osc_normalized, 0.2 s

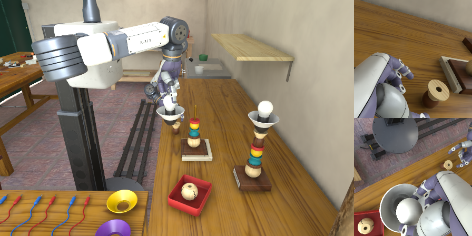R 451 -315 297, 30 -40 -87, -51 70 -50, 25, tips 15 19 124, 15 72 125, 7 45 63, -10 43 56, -22 42 51. L 411 26 52, 26 -78 -57, -95 -32 0, 43, tips 14 -7 125, 15 -86 125, 6 -43 74, -10 -40 66, -21 -39 60. Base. Camera 576 -1014 588, -13 89 -45, 99 15 1

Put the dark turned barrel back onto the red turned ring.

[-0.001, 0.005, 0.098, 0.002, -0.003, 0.193, 0.79, 0.000, 0.000, 0.000, 0.000, 0.000, 0.000, 0.000, 0.000, 0.000, 0.000, 0.000, 0.000, 0.000, 0.000, 0.000, 0.000, 0.000, 0.000, 0.000, 0.000, 0.000, 0.11, 0.000, 0.000, 0.000, 0.000, 0.000, 0.000, 0.000, 0.000, 0.000, 0.000, 0.000, 0.000, 0.000, 0.000, 0.000, 0.000, 0.000, 0.000]
